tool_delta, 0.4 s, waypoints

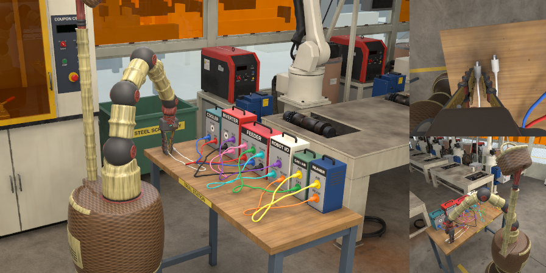R -188 937 2416, -5 100 5, 88 2 47, 16. Base. Camera 958, 0 34 94, 100 -1 0

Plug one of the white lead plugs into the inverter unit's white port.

R497502449499501503485 B500500500
